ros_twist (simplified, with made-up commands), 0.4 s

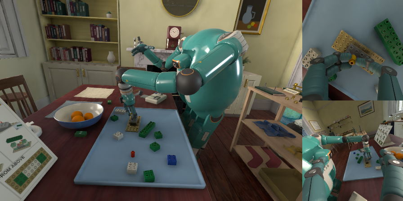R 352 -217 375, 8 99 -11, 95 -11 -28, 126, tips 0 -75 146, 12 74 147, -12 74 147. L 460 140 56, -19 -16 -97, -30 95 -10, 6, tips 0 14 129, 12 -10 130, -12 -9 130. Base. Camera 526 843 427, -22 -90 -37, -98 21 5

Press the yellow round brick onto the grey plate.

right_twist: {linear: {x: 0.000, y: 0.000, z: 0.000}, angular: {x: 0.00, y: 0.00, z: 0.00}}
right_gripper: {position: 0.126}
right_thumb: {thumb_x: 0.000, thumb_y: 0.000, thumb_z: 0.000}
right_index: {index_x: 0.000, index_y: 0.000, index_z: 0.000}
right_middle: {middle_x: 0.000, middle_y: 0.000, middle_z: 0.000}
left_twist: {linear: {x: -0.002, y: -0.002, z: -0.009}, angular: {x: -0.02, y: 0.00, z: -0.02}}
left_gripper: {position: 0.000}
left_thumb: {thumb_x: 0.000, thumb_y: -0.011, thumb_z: -0.007}
left_index: {index_x: 0.000, index_y: 0.013, index_z: -0.005}
left_middle: {middle_x: 0.000, middle_y: 0.010, middle_z: -0.005}
cmd_vel: {linear: {x: 0.000, y: 0.000}, angular: {z: 0.000}}
